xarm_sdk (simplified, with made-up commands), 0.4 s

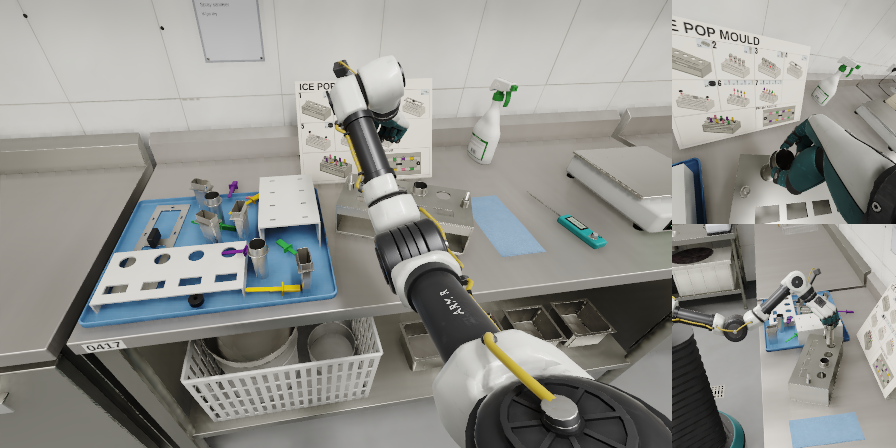R 579 -582 1103, 25 6 -97, 24 -97 0, 16, tips 14 25 124, 15 67 125, 7 45 63, -10 43 56, -22 42 50. Base. Head -38 39. Camera 75 -59 1468, 59 -48 -65, -62 -78 2
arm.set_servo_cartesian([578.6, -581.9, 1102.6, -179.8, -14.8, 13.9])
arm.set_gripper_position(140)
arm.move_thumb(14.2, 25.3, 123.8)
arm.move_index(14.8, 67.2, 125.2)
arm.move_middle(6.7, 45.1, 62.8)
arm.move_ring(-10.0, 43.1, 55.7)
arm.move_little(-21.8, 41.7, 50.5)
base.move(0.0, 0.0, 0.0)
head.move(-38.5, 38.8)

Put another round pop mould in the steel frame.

arm.set_servo_cartesian([583.5, -583.7, 1070.4, -181.5, -12.9, 14.3])
arm.set_gripper_position(9)
arm.move_thumb(15.2, 36.3, 121.2)
arm.move_index(16.5, 55.6, 122.2)
arm.move_ring(-10.1, 43.3, 55.6)
arm.move_little(-21.4, 41.7, 50.4)
